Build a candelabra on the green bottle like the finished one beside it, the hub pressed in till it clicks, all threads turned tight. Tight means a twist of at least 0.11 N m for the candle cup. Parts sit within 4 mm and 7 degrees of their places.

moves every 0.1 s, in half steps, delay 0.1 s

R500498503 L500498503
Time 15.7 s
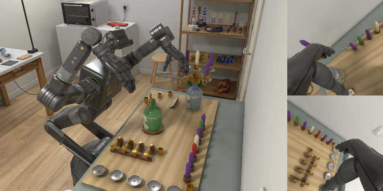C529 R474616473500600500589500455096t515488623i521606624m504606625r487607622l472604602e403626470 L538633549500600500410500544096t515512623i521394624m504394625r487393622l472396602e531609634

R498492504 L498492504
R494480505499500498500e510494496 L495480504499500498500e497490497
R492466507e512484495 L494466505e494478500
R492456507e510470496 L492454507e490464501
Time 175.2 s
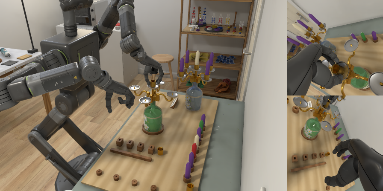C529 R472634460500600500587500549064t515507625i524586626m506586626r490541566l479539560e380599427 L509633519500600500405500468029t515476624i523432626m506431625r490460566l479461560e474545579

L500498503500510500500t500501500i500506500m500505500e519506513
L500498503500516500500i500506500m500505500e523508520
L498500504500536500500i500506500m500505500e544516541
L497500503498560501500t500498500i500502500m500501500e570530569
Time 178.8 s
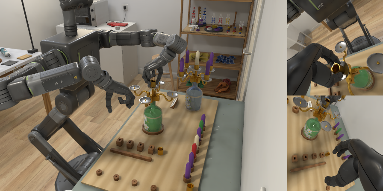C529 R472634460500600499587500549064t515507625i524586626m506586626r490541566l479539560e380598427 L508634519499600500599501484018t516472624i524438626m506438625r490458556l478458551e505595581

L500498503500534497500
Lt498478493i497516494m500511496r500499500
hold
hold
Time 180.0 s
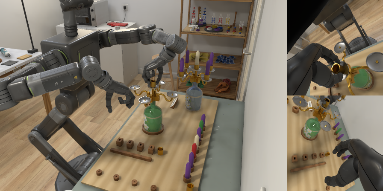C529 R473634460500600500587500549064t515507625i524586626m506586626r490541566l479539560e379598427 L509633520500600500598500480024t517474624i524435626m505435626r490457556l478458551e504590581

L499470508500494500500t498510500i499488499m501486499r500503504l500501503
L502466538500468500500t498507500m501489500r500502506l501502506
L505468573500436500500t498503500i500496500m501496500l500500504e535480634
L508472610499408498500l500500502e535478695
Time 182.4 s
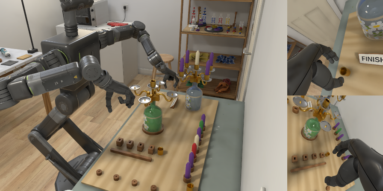C529 R473633461500600499587500549064t515507625i524586626m506586626r490541566l479539560e379599427 L540688610500600499405500469046t515484624i523423626m507423625r490460566l478461560e489609670

hold
hold
hold
hold
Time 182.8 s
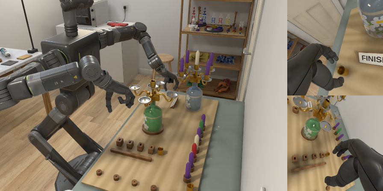C529 R472633461500600499587500549064t515507625i524586626m506586626r490541566l479539560e379599427 L540690610500600500405500467046t515484624i523423626m507423625r490460566l478461560e489609669

hold
hold
L499498498
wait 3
L500510500t500496501i500505500m500504501
L500522500
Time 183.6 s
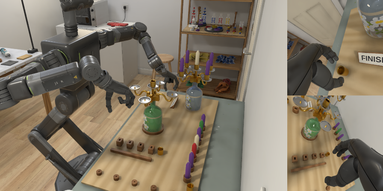C529 R472633461500600499587500549064t515507625i524586626m506586626r490541566l479539560e379599427 L540690610500600500405500467045t515484624i523423626m507423625r490460566l478461560e489609669

L500530500t500495500i500506500m500505500
L500528500t500494500i500506500m500506500
L500522500t500495500i500506500m500506500
L500514500t500495500i500506500m500505500
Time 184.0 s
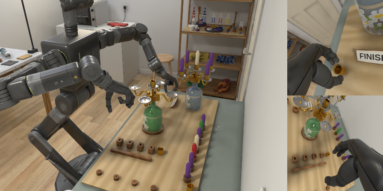C529 R472633461500600499587500549064t515507625i524586626m506586626r490541566l479539560e379599427 L541695610500600500405500467032t515477625i523431626m507430626r490460566l478461560e491611667

L500506500t500495500i500506500m500506500
Lt500494500i500506500m500506500
Lt500497500i500506500m500506500
Lt500496499i500502499m500502499
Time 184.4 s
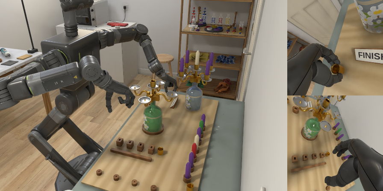C529 R472633461500600499587500549064t515507625i524586626m506586626r490541566l479539560e379599427 L541697610500600500405500467022t515473625i524437626m507436626r490460566l478461560e491612667

Lt501489497i499504498m500504497r500500499l501499498
Lt502483495i499506498m499506497r500500497
Lt502482495i499508498m499508497l501500497
Lt501483495i499509497m499509497r500500497l501500497
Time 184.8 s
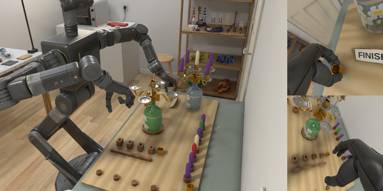C529 R472633461500600499587500549064t515507625i524586626m506586626r490541566l479539560e379599427 L541697610500600500405500467020t515472624i524438626m506436625r490460564l479460558e491612667

L498488501r500500497
L499476498r500500497l500500498e498486501
L495458486r500500497l500500498
L491444468500498500500
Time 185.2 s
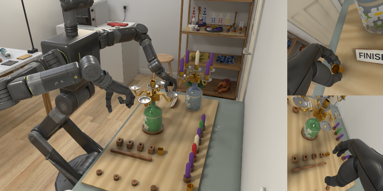C529 R473633461500600499587500549064t515507625i524586626m506586626r490541566l479539560e379598427 L541694609500600500406500467019t515472624i524438625m506437625r490460560l479461555e491610667

L483428441500490500500r500499497l500499498
L477414416498482501500
L474404400498472504500e558468418
L474402400498466504500r500499499l500499498e559462403
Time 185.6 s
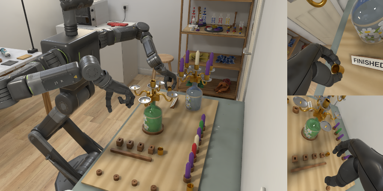C529 R472633461500600499587500549064t515507625i524586626m506586626r490541566l479539560e379598427 L537679597500600499409499459019t515472624i524438625m506437626r490460558l478460553e498606658

L476398402500458503500e556458393
L475396405500452503500e548444381
Re500504500 L477394406498444504500r499499499l500499500e534414372
L477392409497438503500e515388371
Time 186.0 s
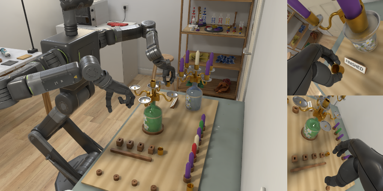C529 R473634461500600499587500549064t515507625i524586626m506586626r490541566l479539560e379598427 L532660577498600498425497434019t515472624i524438625m506437626r490459557l478459551e508594635

L472392410497432503500e492374363
L467400407498432501500e473378362
L456424401498454501500e458394367
L449450401498480501500e449414380
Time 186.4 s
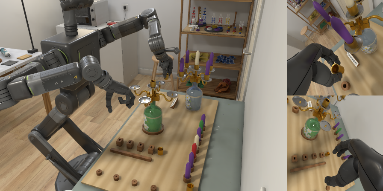C529 R473634460500600499587500549064t515507625i524586626m506586626r490541566l479539560e379598427 L527640558499600495460495408019t515472624i524438625m506437626r489458556l478458551e504571609

L454478423e459448411
L467496449
L482502476
L491502492
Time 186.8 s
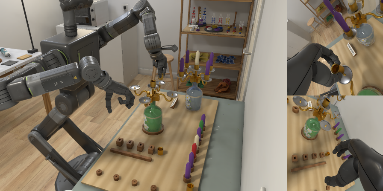C529 R472634460500600500587500549064t515507625i524586626m506586626r490541566l479539560e380598427 L519636543499600495464495407019t515472624i524438625m506437626r489458556l478458551e498564595

L497500500
hold
hold
hold
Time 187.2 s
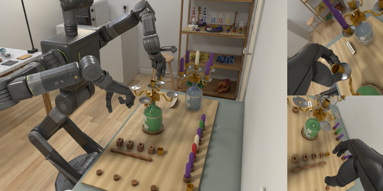C529 R473634460500600499587500549064t515507625i524586626m506586626r490541566l479539560e379598427 L519636543498600495464495407019t515472624i524438625m506437626r489458556l478458551e499564595

hold
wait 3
L497498505
hold
hold
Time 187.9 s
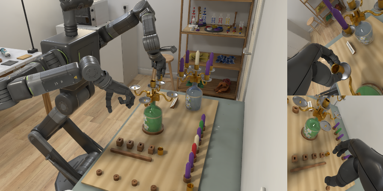C529 R473634460500600500587500549064t515507625i524586626m506586626r490541566l479539560e379598427 L518636543498600495464495407019t515472624i524438625m506437626r489458556l478458551e499564595

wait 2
L501502502
L504504502501500502500
L503506503i498509497m501508496r500499499
L500504503
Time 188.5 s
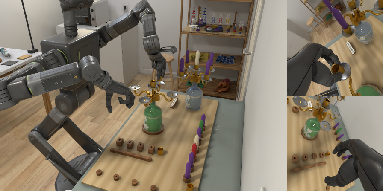C529 R472634460500600500587500549064t515507625i524586626m506586626r490541566l479539560e379598427 L519637543498600495464495407019t515472624i524438625m506437625r489458556l478458551e499565595

L498506501
L498506501
L498508501
L498506504
